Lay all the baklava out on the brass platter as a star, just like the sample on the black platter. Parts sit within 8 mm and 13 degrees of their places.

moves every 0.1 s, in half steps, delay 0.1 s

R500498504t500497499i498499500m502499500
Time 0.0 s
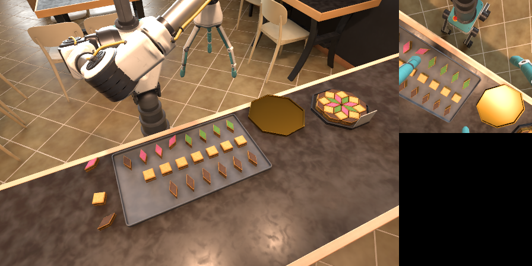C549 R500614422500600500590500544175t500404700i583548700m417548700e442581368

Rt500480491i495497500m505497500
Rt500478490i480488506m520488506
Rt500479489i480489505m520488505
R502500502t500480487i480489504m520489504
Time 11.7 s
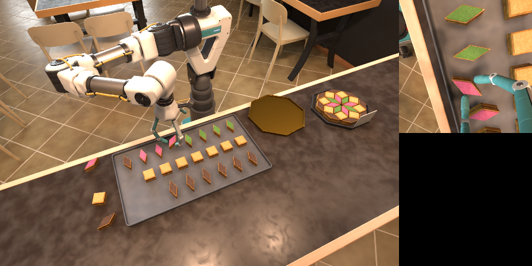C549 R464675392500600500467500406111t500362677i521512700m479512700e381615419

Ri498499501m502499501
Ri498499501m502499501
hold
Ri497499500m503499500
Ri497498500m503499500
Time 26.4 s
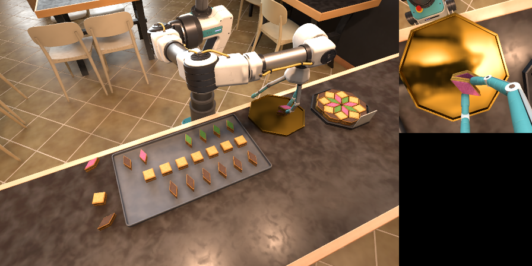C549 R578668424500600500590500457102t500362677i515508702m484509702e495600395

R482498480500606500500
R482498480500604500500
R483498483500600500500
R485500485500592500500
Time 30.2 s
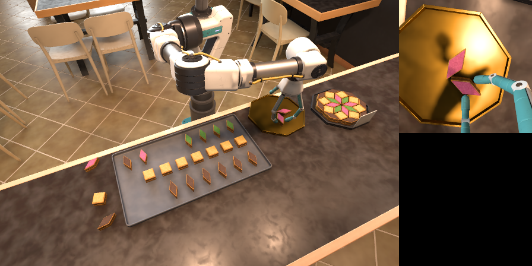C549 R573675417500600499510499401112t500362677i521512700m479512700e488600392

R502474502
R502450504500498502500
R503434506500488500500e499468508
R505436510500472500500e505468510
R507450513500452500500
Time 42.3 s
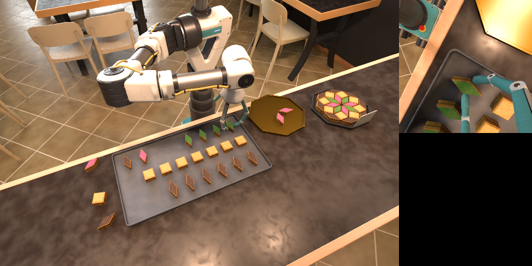C549 R521675410500600500539500408108t500362677i519511701m481511701e435604387

Ri497498500m504498500
Ri496498500m504498500
Ri496498499m504498499
Ri495498499m505497499
hold
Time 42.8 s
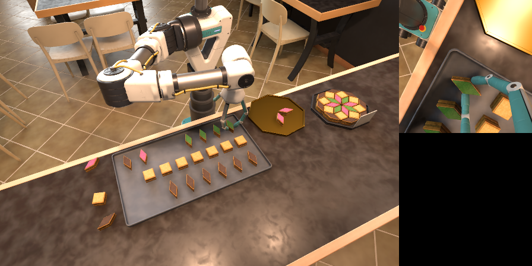C549 R521675410500600500539500408104t500362677i516509702m484509702e435604387

Rm505499499
hold
hold
R502474502m504500499
R506450503
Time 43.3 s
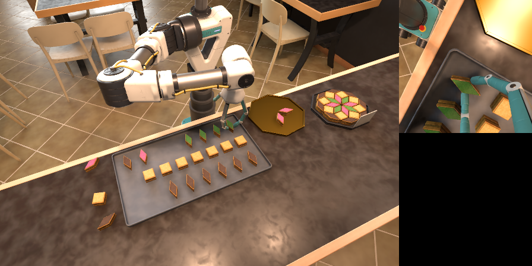C549 R521675410500600500539500408102t500362677i516508701m485508702e435604387

R522434506500494500500
R545436512500488500500
R579448519500480500500e581468497
R608462523500474500500
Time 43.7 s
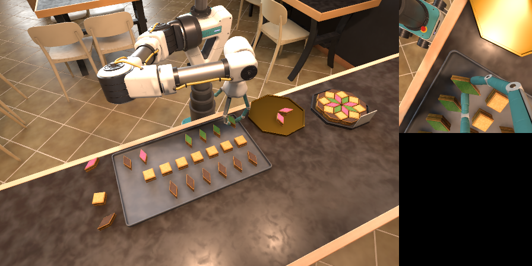C549 R523667410500600500541500409102t500362677i516508701m485508702e438600387

R636476530500466500500
R654488535500462500500
R664494536500458500500
R666498536498458500500e658498526
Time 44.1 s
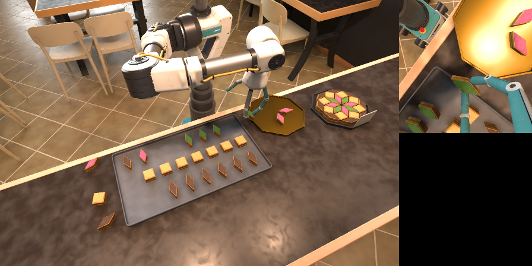C549 R542663414499600501555501417102t500362677i516508701m485508702e458596387

R658506535498460498500e646502532
R644516534498462498500e631506537
R618528528498470498500
R590532522500476498500
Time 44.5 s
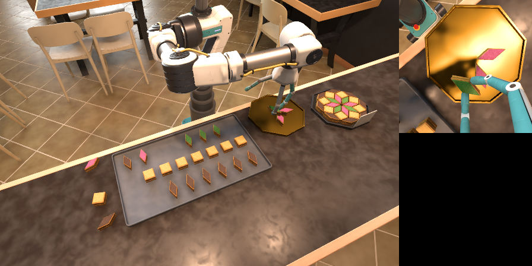C549 R567664418499600500572501431102t500362677i516508701m485508702e484596391

R557526513
hold
hold
R502498504498498498500
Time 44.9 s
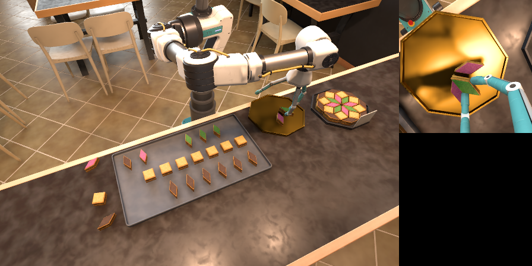C549 R579668421499600501579501439102t500362677i516508701m485508702e494599395

hold
hold
R500512504498502498500
R500526504498504498500
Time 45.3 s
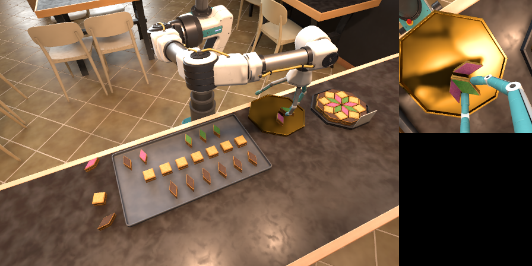C549 R579668421500600500580500440102t500362677i516508701m485508702e494599395

R500534504
R500532504
R500524504
R500516502
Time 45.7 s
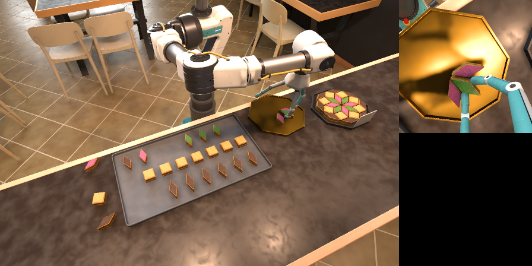C549 R579673421501600499579499438102t500362677i516508701m485508702e494601394

R502508502
R502504502
hold
hold
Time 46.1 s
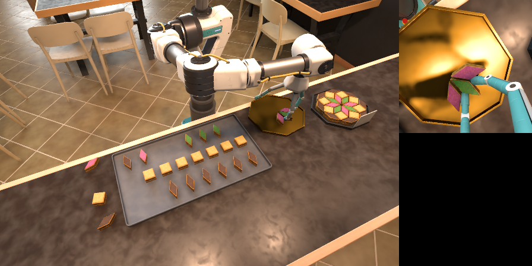C549 R579675421501600499579499438102t500362677i516508701m485508702e494602394

hold
Ri503502500m497502500
Ri502501500m498501500
Rm498501500
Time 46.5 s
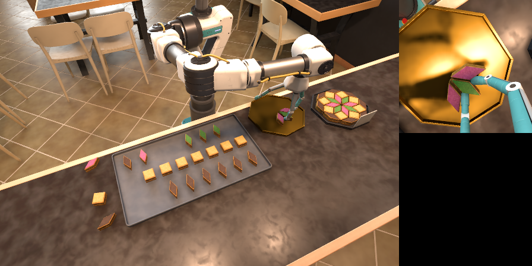C549 R579675421501600499579499438103t500362677i516508701m484508702e494602394

Ri502501499m498501499
hold
Ri502502499m498502499
hold
Ri502502499m498501499
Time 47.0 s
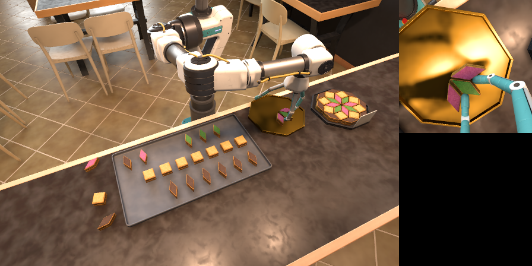C549 R579675421501600499579499438108t500362677i519511700m481511700e494602394

Rm498501499
hold
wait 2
R500474502
R498450502500502500500
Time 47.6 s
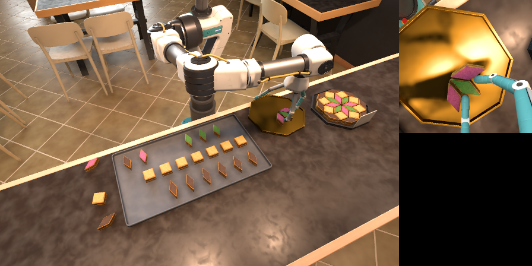C549 R579675421501600499579499438111t500362677i521512699m479512699e494602394

R480434496500504500500
R456438492500510500500
R421450483500516500500
R392462477500522502500
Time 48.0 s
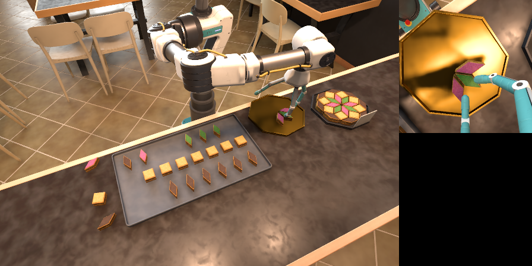C549 R577667420501600499577499437111t500362677i521512699m479512699e491599394

R364476470500528502500e369486465
R346488465502532502500
R337496462502534502500
R333498462502534502500
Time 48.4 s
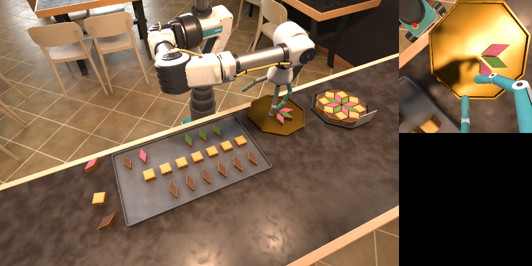C549 R558663416501600499568499427111t500362677i521512699m479512699e473596389

R332498464502534502500e328512495
R334498464500534502500e325516507
R342508467500534502500e334520518
R356520470502532502500e347530525
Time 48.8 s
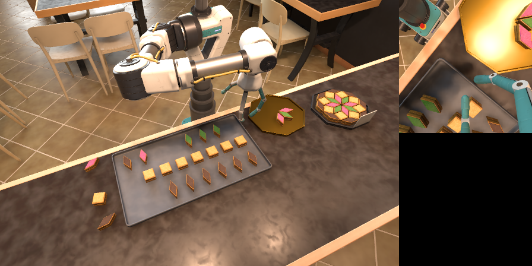C549 R531662410501600500553499415111t500362677i521512699m479512699e445597387

R382532474502526502500e373532527
R411536480502520502500
R445530489
hold
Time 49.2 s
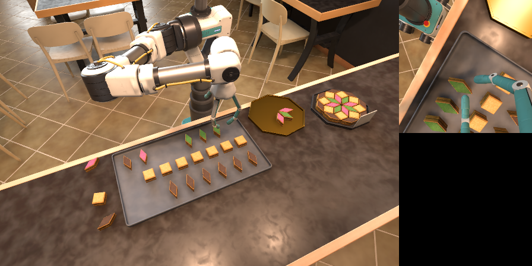C549 R510667405501600500540500408111t500362677i521512699m479512699e423602391

hold
hold
hold
R502514502498500502500
